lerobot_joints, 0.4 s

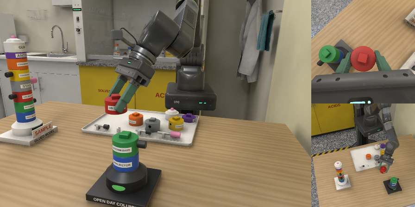R joints 7 52 70 -42 39 74, 739 -231 167, 35 -47 -81, -80 -61 0, 55. Torso joints 480. Base. Camera 1275 -80 331, -95 -8 -28, -9 100 1
{"j1.pos": 7.4, "j2.pos": 51.9, "j3.pos": 70.0, "j4.pos": -41.7, "j5.pos": 39.0, "j6.pos": 73.9, "grip.pos": 50, "t1.pos": 480.1, "forward.pos": 0.0, "left.pos": 0.0, "turn_left.pos": 0.0}

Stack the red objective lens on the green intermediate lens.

{"j1.pos": 2.8, "j2.pos": 61.4, "j3.pos": 48.7, "j4.pos": -38.7, "j5.pos": 60.7, "j6.pos": 84.2, "grip.pos": 41, "t1.pos": 480.1, "forward.pos": -0.1, "left.pos": -0.1, "turn_left.pos": 0.0}
